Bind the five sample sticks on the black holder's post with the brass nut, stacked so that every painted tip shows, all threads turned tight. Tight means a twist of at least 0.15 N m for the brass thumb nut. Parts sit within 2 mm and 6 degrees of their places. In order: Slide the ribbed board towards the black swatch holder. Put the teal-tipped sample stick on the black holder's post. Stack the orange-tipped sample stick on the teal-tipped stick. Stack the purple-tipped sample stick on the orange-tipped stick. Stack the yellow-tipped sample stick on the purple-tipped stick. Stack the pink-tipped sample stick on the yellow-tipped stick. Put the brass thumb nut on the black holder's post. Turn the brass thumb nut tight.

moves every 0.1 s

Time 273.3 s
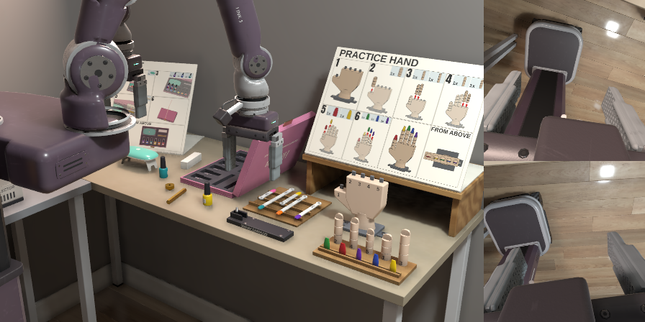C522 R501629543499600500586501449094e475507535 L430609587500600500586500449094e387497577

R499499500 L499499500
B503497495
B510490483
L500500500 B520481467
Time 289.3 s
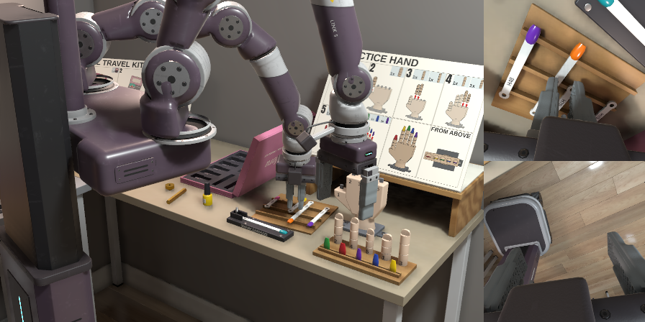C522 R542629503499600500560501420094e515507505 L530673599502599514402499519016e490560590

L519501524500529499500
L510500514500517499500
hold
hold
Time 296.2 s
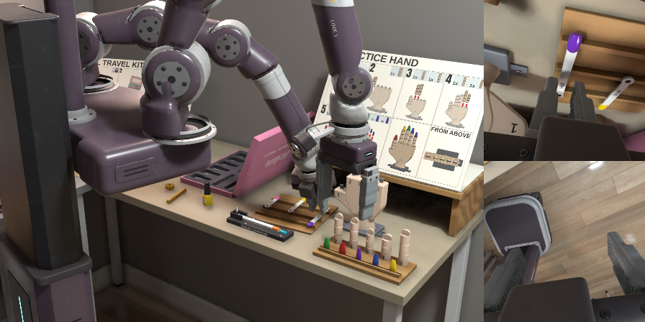C522 R542629503499600500560501420094e515507505 L545674596522590538415499552018e490567577

L499499500
hold
hold
L500503502
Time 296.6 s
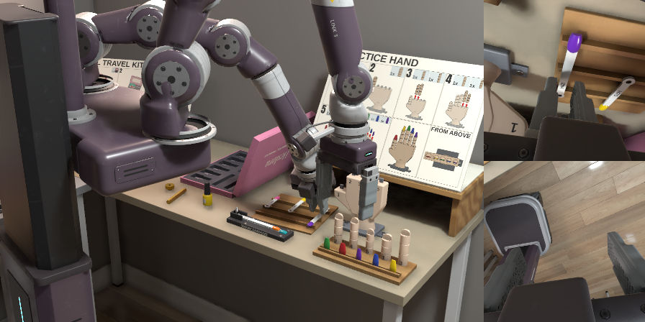C522 R542629503499600500560501420094e515507505 L545674596523590537415500553018e490567577

L501507503
L501507503
L501505502
L500504502
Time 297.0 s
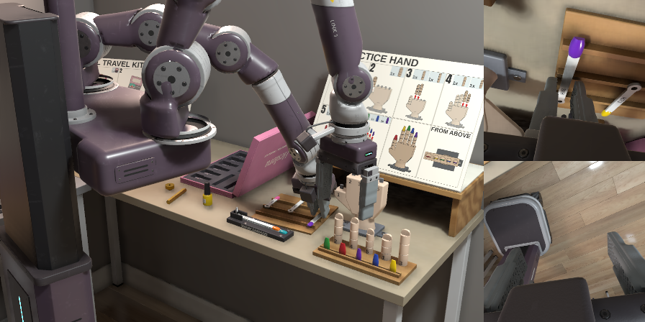C522 R542629503499600500560501420094e515507505 L546677598523590537415500552018e490571578

hold
L499500500
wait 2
L498500500500500500482
hold
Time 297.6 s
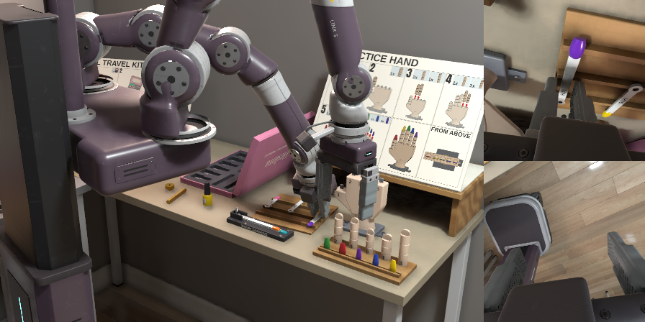C522 R542629503499600500560501420094e515507505 L546678598523590537415500552009e490572578

hold
hold
L498497499
L496492497
L491487497500494500500
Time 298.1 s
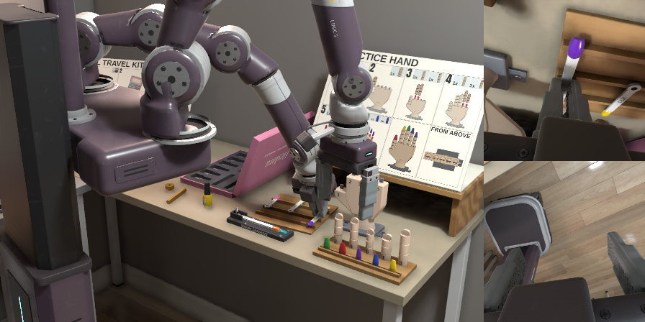C522 R542629503499600500560501420094e515507505 L546677597523590537415500552009e490570578

L481484499500484500500
L470484501500472500500
L461488502500461501500
L454493501500454501500
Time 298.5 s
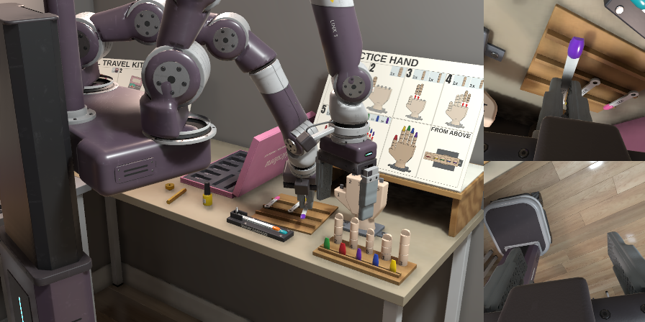C522 R542629503499600500560501420094e515507505 L537671597512590542403501526009e489563576

L449497499500450501500
L448499498500449501500
L451499498500450501500
L458500497500457501500
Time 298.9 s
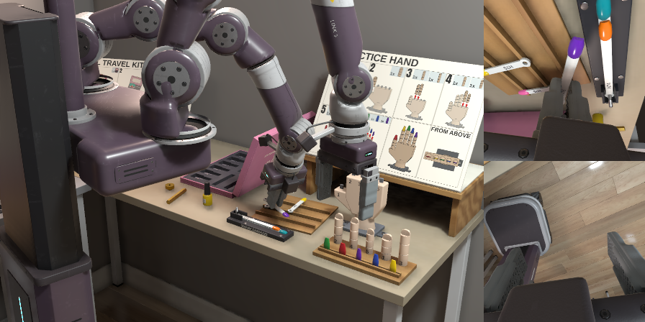C522 R542629503499600500560501420094e515507505 L515670596479590538415501448009e489561577

L465502497500465501500
L476501498499476501500
L488500500499489501500
L496500500
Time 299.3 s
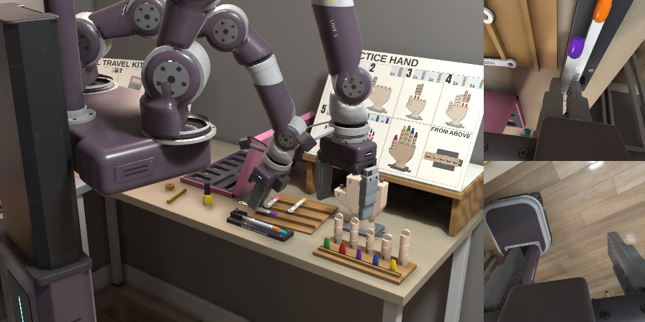C522 R542629503499600500560501420094e515507505 L505671595466590527438500422009e489560581

hold
hold
L495500495
L491500491
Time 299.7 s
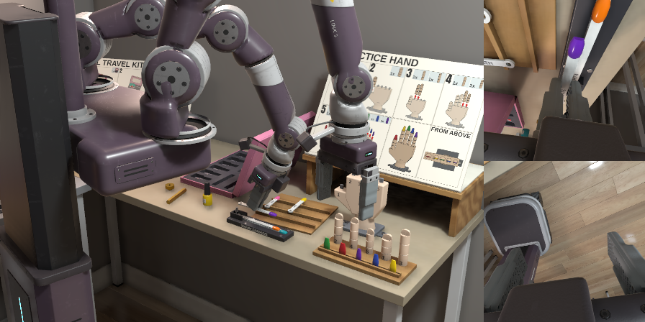C522 R542629503499600500560501420094e515507505 L504671595466590527438500421009e489560580

L492500492
L495501496
L498503499
L499504500
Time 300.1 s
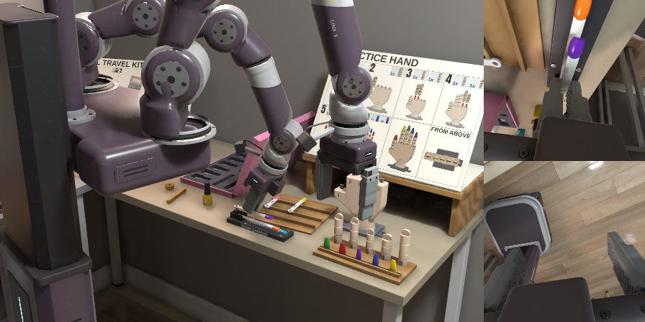C522 R542629503499600500560501420094e515507505 L502672592466590527438500421009e488560578

L499506501
L498508500
L499508500500500499500
L499506500
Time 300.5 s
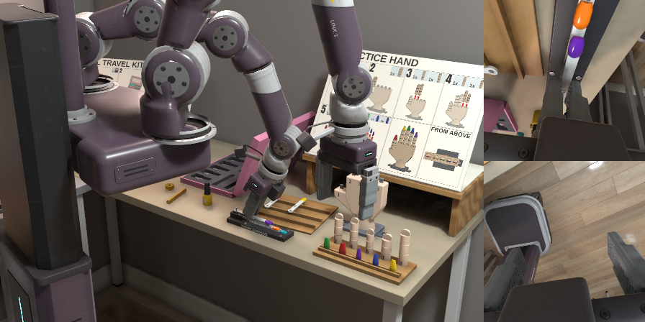C522 R542629503499600500560501420094e515507505 L502676592466590527438500421009e489563578

L498504500
L499502500
hold
L499500501
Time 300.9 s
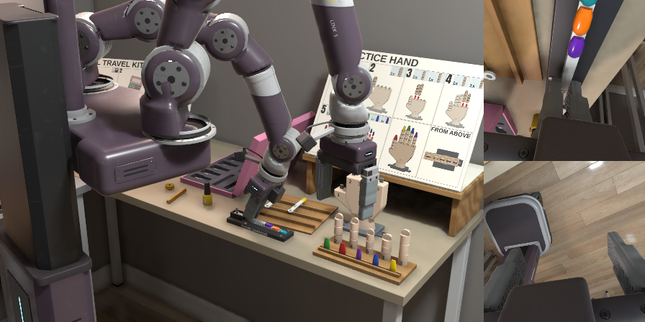C522 R542629503499600500560501420094e515507505 L502677592466590527438500421009e489564578

hold
hold
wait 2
L499500500501500500510
L499500500501500500509
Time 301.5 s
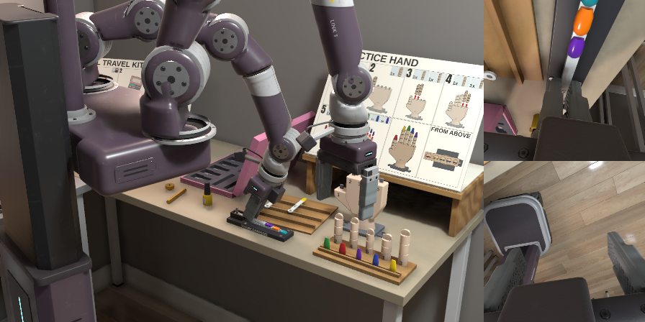C522 R542629503499600500560501420094e515507505 L502677592466590527438501421009e489564578

hold
hold
hold
hold
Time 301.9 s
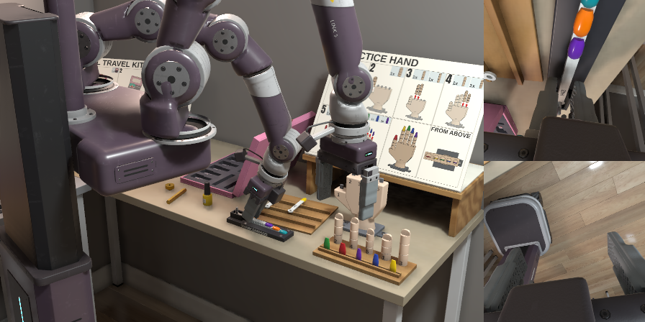C522 R542629503499600500560501420094e515507505 L502677592466590527438501421018e489565578

L498492500
L498481500
L502480502499494499500
L508490505497485497500
